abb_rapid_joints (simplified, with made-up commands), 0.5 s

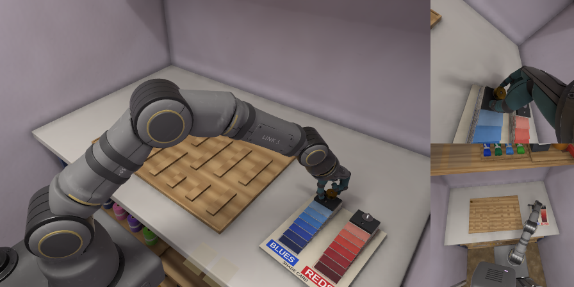R joints 29 42 -4 81 8 21 -7, 563 -291 53, -2 1 -100, 86 -50 -2, 22, tips 14 16 104, 13 63 105, 5 37 62. Torso joints 514. Base. Camera -25 -444 651, 58 53 -62, 65 -76 -4
MoveAbsJ [29.1,42.5,-3.5,80.8,7.7,21.0,-7.2], v10, fine, tool0;
g_MoveTo 21.7;
Set_thumb [13.7,15.9,104.1];
Set_index [12.6,63.4,105.3];
Set_middle [5.3,37.0,61.7];
Set_torso [513.7];
Set_base [0.0,0.0,0.0];

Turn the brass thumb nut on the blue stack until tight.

MoveAbsJ [56.2,58.7,32.0,58.9,7.0,47.8,-65.8], v300, fine, tool0;
g_MoveTo 22.6;
Set_thumb [11.7,14.9,105.1];
Set_index [12.5,63.2,105.4];
Set_middle [5.3,37.1,61.8];
Set_base [-0.1,0.1,0.0];
